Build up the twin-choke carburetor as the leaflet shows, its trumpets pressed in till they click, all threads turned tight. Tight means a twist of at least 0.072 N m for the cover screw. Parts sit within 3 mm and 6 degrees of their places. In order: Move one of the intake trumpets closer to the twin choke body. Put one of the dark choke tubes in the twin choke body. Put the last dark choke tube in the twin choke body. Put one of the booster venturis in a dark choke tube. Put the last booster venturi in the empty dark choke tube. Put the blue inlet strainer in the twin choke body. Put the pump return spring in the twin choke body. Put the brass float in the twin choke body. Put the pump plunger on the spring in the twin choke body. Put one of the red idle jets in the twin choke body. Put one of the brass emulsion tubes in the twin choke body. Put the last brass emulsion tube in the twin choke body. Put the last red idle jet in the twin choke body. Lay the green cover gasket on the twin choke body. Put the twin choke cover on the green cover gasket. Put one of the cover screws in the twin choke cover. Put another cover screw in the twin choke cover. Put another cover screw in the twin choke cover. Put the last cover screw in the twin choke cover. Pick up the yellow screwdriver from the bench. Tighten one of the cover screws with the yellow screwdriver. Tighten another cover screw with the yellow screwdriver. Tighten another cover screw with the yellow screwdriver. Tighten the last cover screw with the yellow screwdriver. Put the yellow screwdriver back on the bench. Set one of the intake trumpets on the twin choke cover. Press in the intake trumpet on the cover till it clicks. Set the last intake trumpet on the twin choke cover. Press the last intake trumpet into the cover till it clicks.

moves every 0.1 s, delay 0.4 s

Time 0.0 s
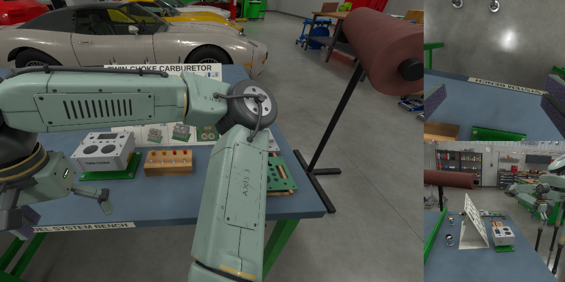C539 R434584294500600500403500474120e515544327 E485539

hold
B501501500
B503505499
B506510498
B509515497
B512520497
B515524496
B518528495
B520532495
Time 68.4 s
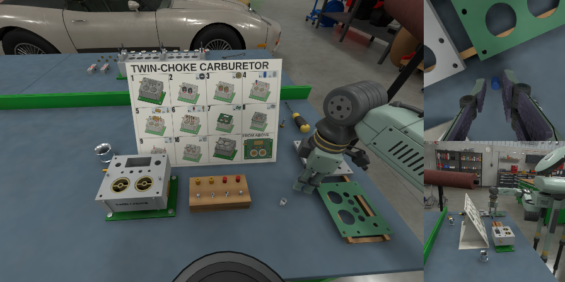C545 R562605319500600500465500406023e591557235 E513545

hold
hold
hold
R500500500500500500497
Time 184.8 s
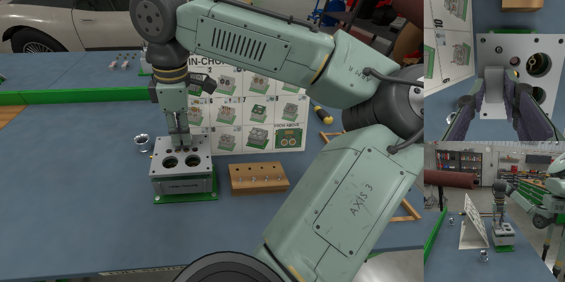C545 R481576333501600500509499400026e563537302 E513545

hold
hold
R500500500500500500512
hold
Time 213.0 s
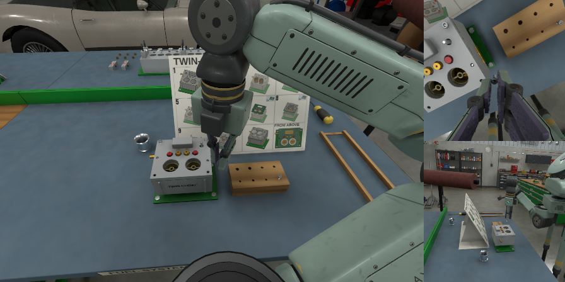C545 R503572312500600500594500466008e581544279 E513545

R495508498500487500500e499498500
R498505499e500499498
Re500499498
hold
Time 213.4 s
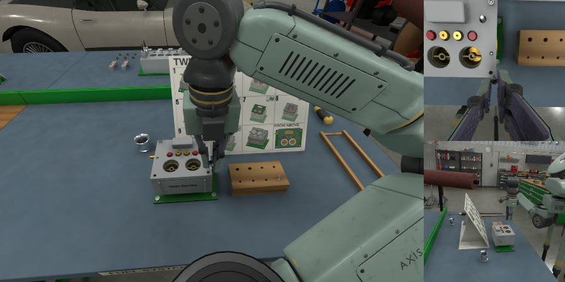C545 R499574311500600500599500517008e579544285 E513545

R500500500500500500500
hold
R500501501
R499502502
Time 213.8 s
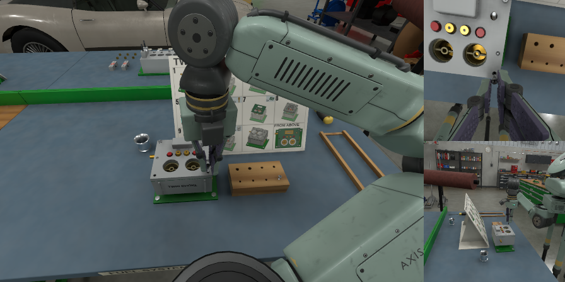C545 R498575310500600500598500521008e579544284 E513545

R499504502
R500505501
R501506500
R500507500
R500508500
R500507500
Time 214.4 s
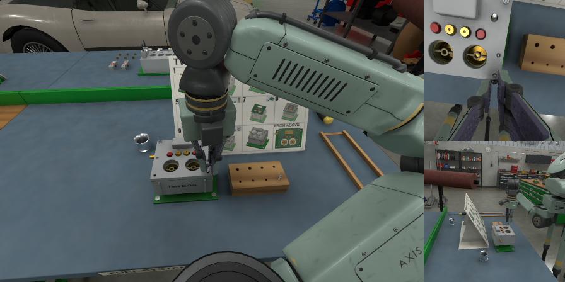C545 R498576311500600500598500521008e579545285 E513545

R500506500
R500505500
R500503500
hold
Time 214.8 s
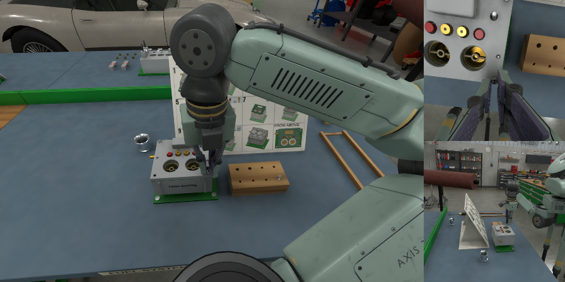C545 R498579311500600500598500521008e580546285 E513545

hold
R499502500500522500500e498482485
R498501499500545500500
R497501500500555500500e495473479
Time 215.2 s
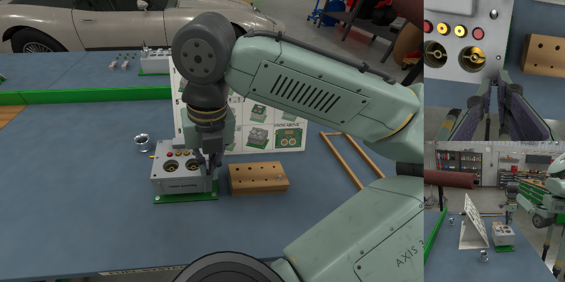C545 R498580311500600500598500521008e580547286 E513545

R497501500500555500500e496488494
R497501501500556500500e497497502
R497501502499555500500e498501505
R497501502500556500500e498498502
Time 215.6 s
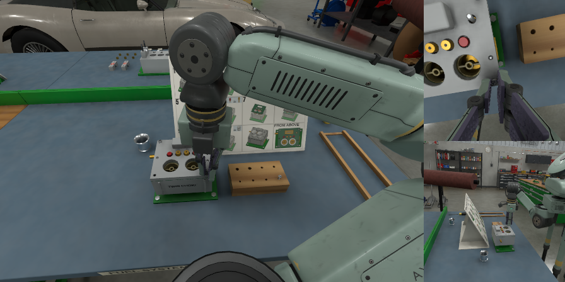C545 R497580311500600500598500480008e580540280 E513545

R497501503500556500500e499498502
R498501503500555501500e499502504
R498501504500555501500e500504505
R499501504500556500500e500499500
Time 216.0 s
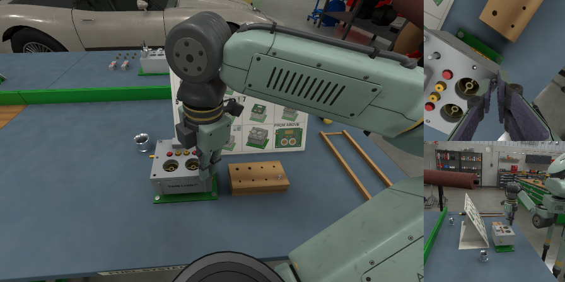C545 R496580312501600500543500410008e578537279 E513545

R500501504501555500500e500499499
R500501504501556500500e501502501
R501501504501556501500e501502499
R501501504501556501500e502501497
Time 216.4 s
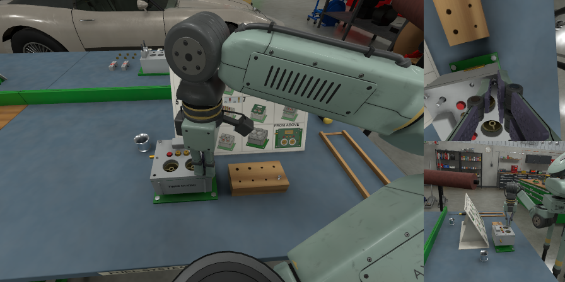C545 R496580313501600499465500406008e578537280 E513545

R502501503501556500500e502502499
R502501503501555500500e502501498
R503501502501555500500e502502497
R503501502501555500500e502499494
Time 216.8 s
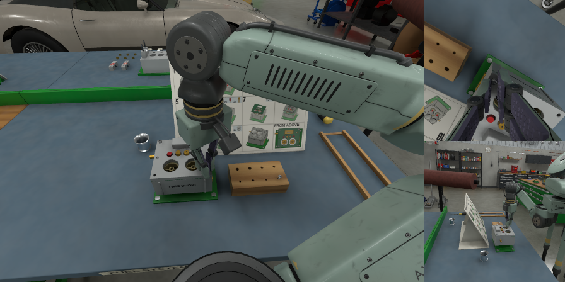C545 R497580313500600500412500453008e578537280 E513545

R503501501501556500500e502500495
R503501500501557500500e502499494
R502501500501555500500e501498494
R502501499500556500500e500496493
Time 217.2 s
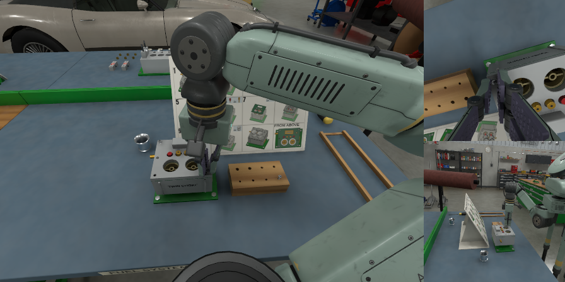C545 R498580314500600499405500530008e579537279 E513545

R502501499500552500500e499492490
R501501500501533499500
R501500500501513499500
hold
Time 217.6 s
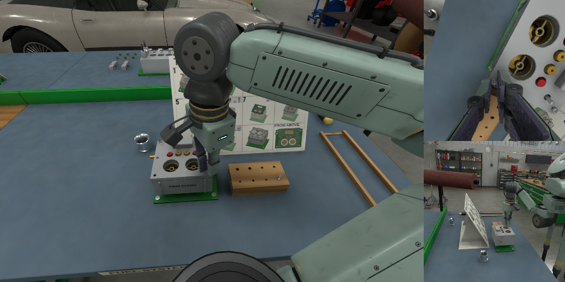C545 R499580313500600500457500590008e579537276 E513545

hold
R501500501500500500506
hold
hold
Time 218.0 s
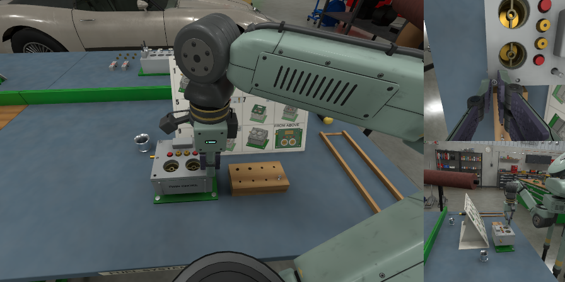C545 R499581312500600500495500600008e579534273 E513545

hold
R501496500500498500504
R504489501500495500500
R512488502500490500500
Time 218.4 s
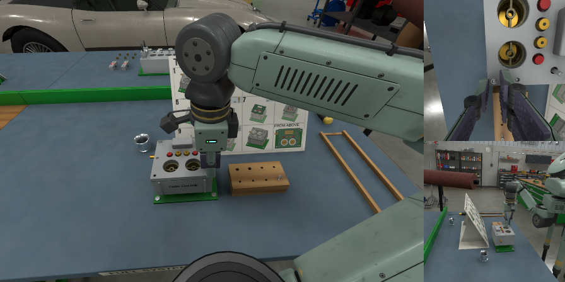C545 R499581312500600500495500600014e579534272 E513545

R523493504500483500500
R534501506500477500500
R542509508500472500500e518531483
R546514509500468499500e515518468
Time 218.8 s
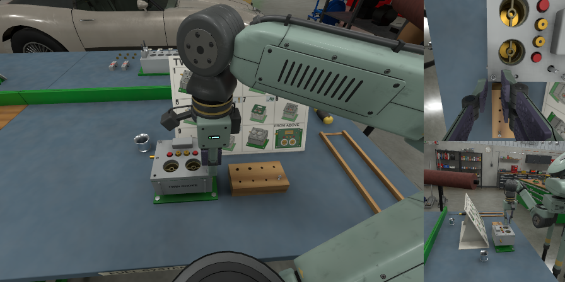C545 R502577313500600500488500599018e580536273 E513545

R548516508500466499500e512511461
R547517508500467499500e508506461
R545518508500468500500e504502463
R541517508501471499500e502499467
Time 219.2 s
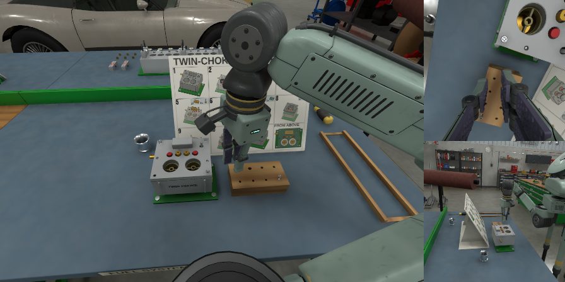C545 R518580316499600500450500587018e587547265 E513545

R533515506501476499500e502502477
R524513504500482499500e501501485
R515512503500489499500e500499490
R508508502501494499500e499498493
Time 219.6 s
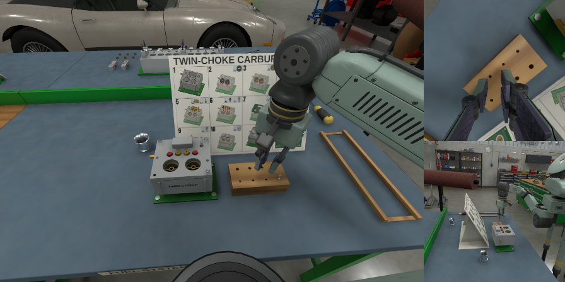C545 R537587320499600500417500555018e590549250 E513545

Re499498496
R501501500500500500500
hold
hold
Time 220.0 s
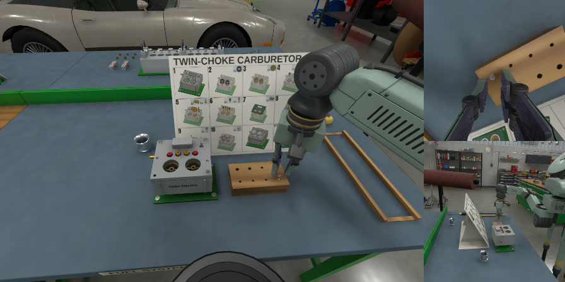C545 R545592321500600500408500538018e590550245 E513545

R500504500
R501509501
R501511501
R500509500
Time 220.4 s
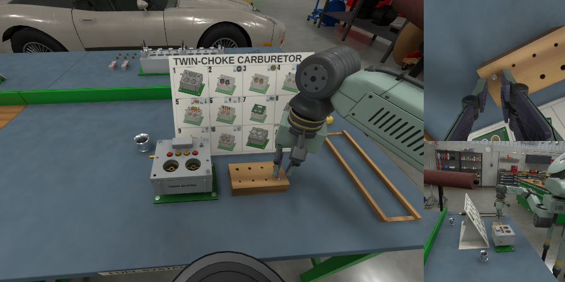C545 R545592321500600500408500538018e590550245 E513545

R500505500
hold
hold
R500500500500500500490
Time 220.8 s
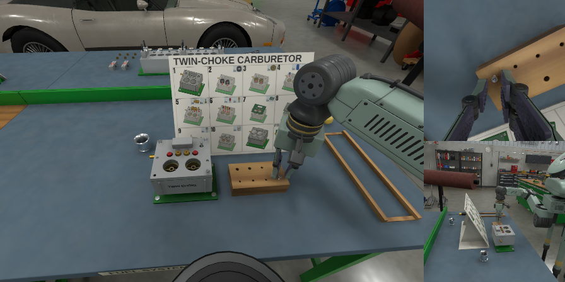C545 R545596321500600500408500538018e591551245 E513545

hold
hold
hold
hold
hold
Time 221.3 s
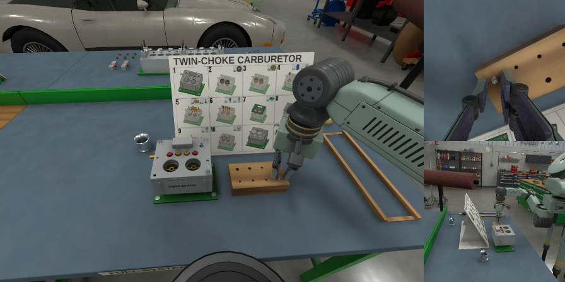C545 R545597321500600500408500538018e591552245 E513545

R500500500500500500497
hold
hold
hold
hold
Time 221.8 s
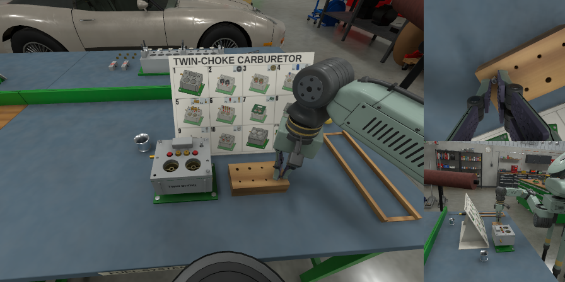C545 R545597321500600500408500538008e591552245 E513545

R500497500
R500494500
R500492500
R499490500500498500500
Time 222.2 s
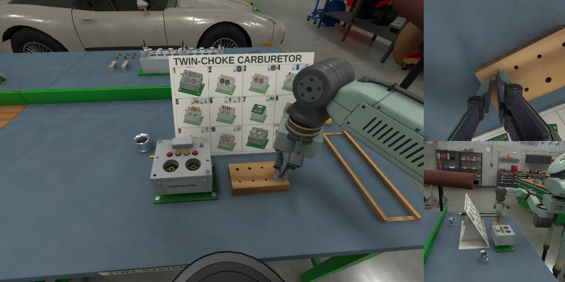C545 R545597321500600500408500538008e591552245 E513545

R495486499500489500500
R490484497500478500500e500500508
R486485496500470500500e498493506
R482486495500466500500e496488506
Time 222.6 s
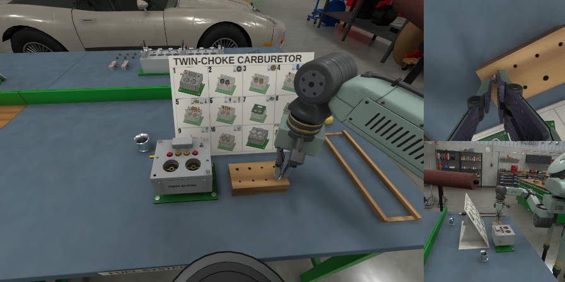C545 R545594321500600500407500538008e591551245 E513545

R479487495500464500500e498494511
R478489495500464500500e500502516
R479490495499465500500e498494511
R479490494499465500500e497493512
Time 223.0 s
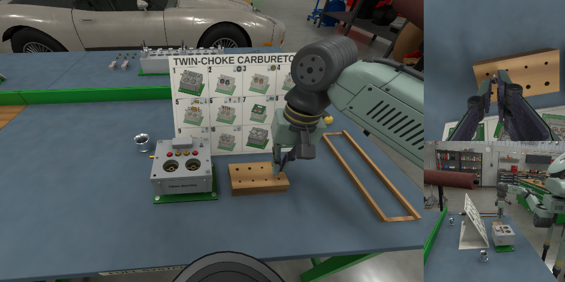C545 R540587320500600500400500498008e590548248 E513545

R478489494500464500500e499501518
R479490495500465501500e498499516
R479490495499465501500e496492513
R478489494500464500500e496496518
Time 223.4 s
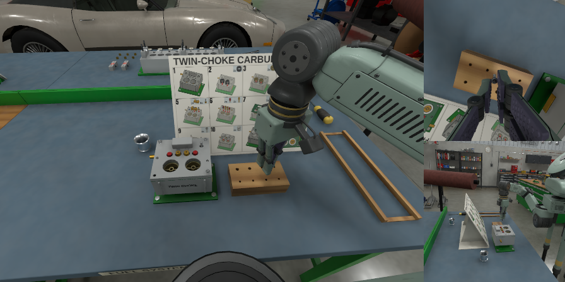C545 R531583318501600500412500453008e589547252 E513545

R478490494500464500500e497502523
R479491495500465500500e494495518
R479491495499465500500e493493518
R478490494500465500500e494500525
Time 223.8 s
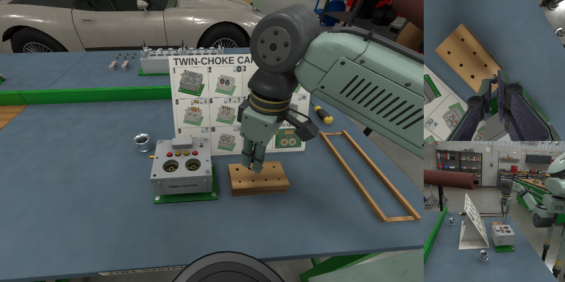C545 R521578315500600500454500411008e588545261 E513545

R479492495500467501500e494504528
R480495496499469501500e493495517
R478497495499467500500e491494519
R477498494500466500500e490502528
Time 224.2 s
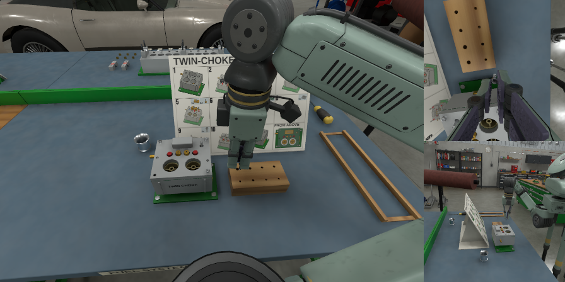C545 R512573312501600500505500400008e585544271 E513545

R477499494500464500500e489508535
R476500494500464500500e487502529
R475500495500465501500e486495521
R475500496500464501500e484499526
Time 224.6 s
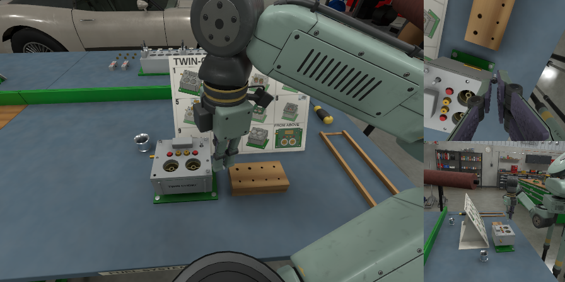C545 R502572310500600500551500414008e581543281 E513545

R476500498500465500500e481506534
R475501499500464500500e479501530
R476500500499465500500e480496523
R476499500500465500500e478500526
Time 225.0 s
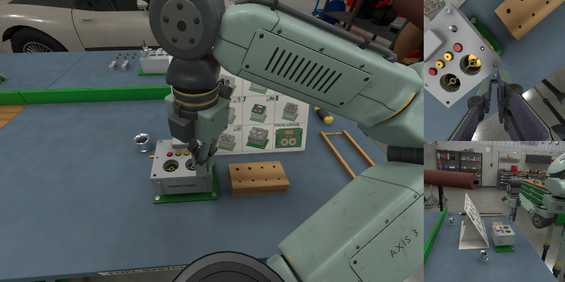C545 R492572308500600500588500452008e575543292 E513545

R476500502500464501500e476505528
R475501503500464501500e478499521
R476503502500465500500e478499520
R478504502500467500500e476506523
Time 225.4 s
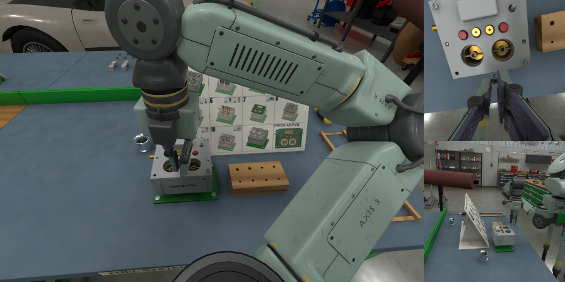C545 R482571307501600500600499503008e565543305 E513545

R484507502500477501500e484508516
R490508501500488501500e493501505
R496505500e499498500
Re500499499
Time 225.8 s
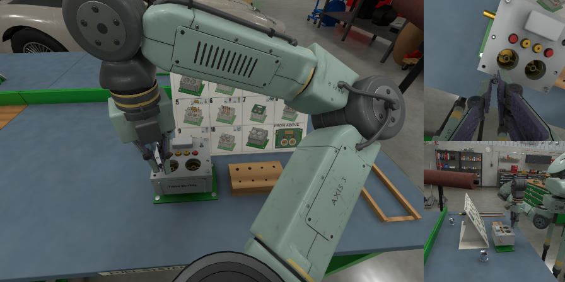C545 R471573308501600500585500553008e555544314 E513545

hold
hold
R500500499
R500502499
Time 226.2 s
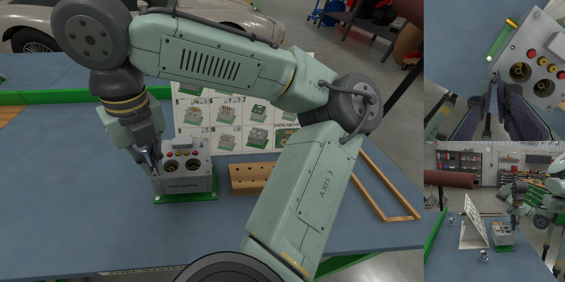C545 R469575309500600500579500561008e553545316 E513545

R500504500
R500505500
R500506500
R500507500
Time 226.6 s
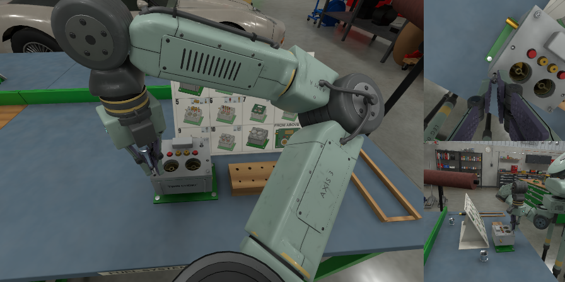C545 R469575308500600500579500561008e553545316 E513545

R500507500
R500507500
R500506500
R500505500
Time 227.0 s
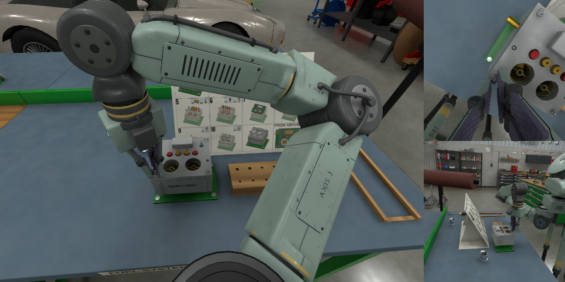C545 R469578308500600500579500561008e554546316 E513545

R500503500500499500500
hold
hold
R498501499500523500500e505482488
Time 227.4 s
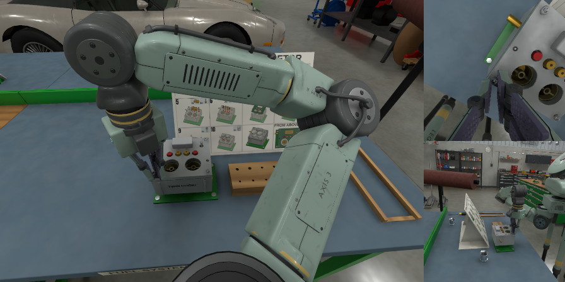C545 R469580309500600500579500561008e554547316 E513545

R497501499500545500500
R497501499500554500500e505472480
R496501500500556500500e500486491
R496501500500555500500e498493497
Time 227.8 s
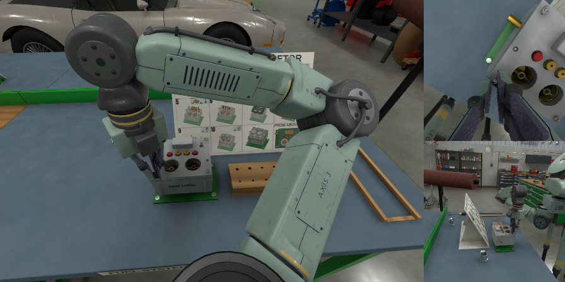C545 R468580308500600500586500551008e555545315 E513545

R496501501500555500500e497498501
R497501501500555500500e497502504
R497501502500555500500e497502504
R497501502500555500500e498501503
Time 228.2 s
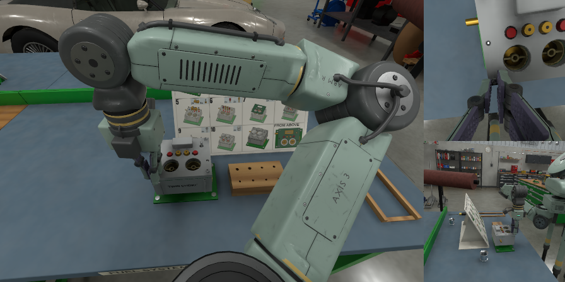C545 R467580308500600500596500474008e556537310 E513545

R498501503500556500500e498503503
R498501503500555500500e499502502
R499501503500554500500e501498498
R500501503500555501500e502500499
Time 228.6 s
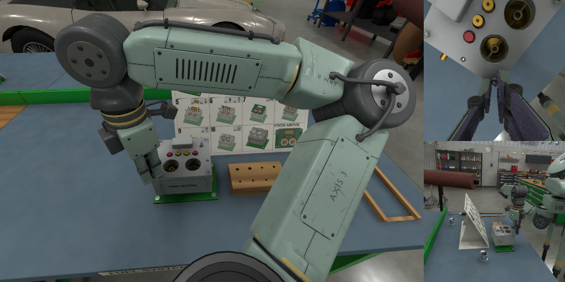C545 R466580309500600500548500412008e554537311 E513545

R500501503501556501500e502501500
R501501503500555500500e501501500
R501501502500554500500e502500498
R502501502500554500500e502503500
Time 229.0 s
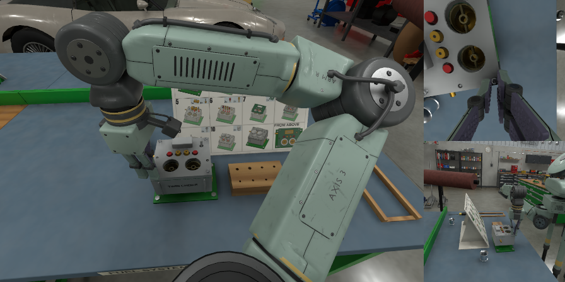C545 R466580310500600500469500405008e554537311 E513545

R502501501501555500500e503502499
R502501501501555500500e503498496
R502501500500555500500e503499497
R502501500500554500500e503503500
